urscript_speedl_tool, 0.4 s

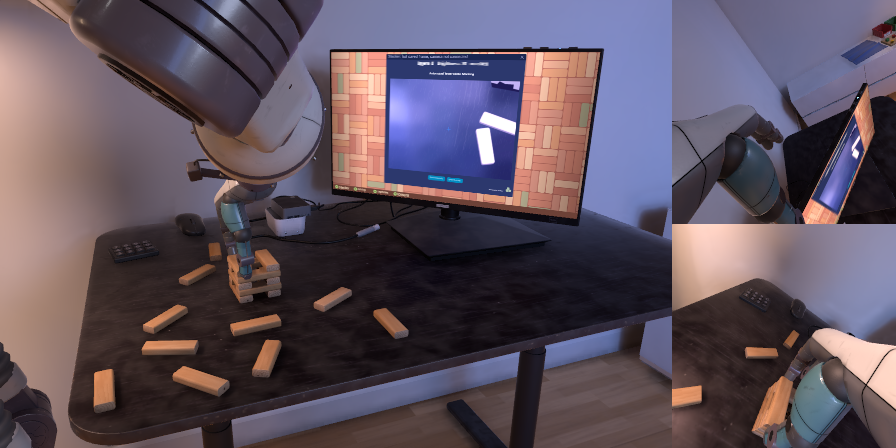R -173 355 866, 0 100 -1, -39 1 92, 47, tips 21 11 153, 21 102 155, 9 55 79. L 101 -174 1161, 0 100 0, -86 0 -50, 119, tips 21 14 152, 30 -130 154, 6 -130 154. Camera 424, 0 32 95, 100 1 0

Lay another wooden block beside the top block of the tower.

speedl(in_tool([-0.001, 0.000, -0.001, 0.00, 0.00, 0.00]), a=5) # right
rq_move(146) # right
set_thumb([0.000, -0.017, 0.000]) # right
set_index([-0.001, 0.017, 0.000]) # right
set_middle([0.000, 0.000, 0.000]) # right
speedl(in_tool([0.000, 0.000, 0.000, 0.00, 0.00, 0.00]), a=5) # left
rq_move(0) # left
set_thumb([0.000, 0.000, 0.000]) # left
set_index([0.000, 0.000, 0.000]) # left
set_middle([0.000, 0.000, 0.000]) # left
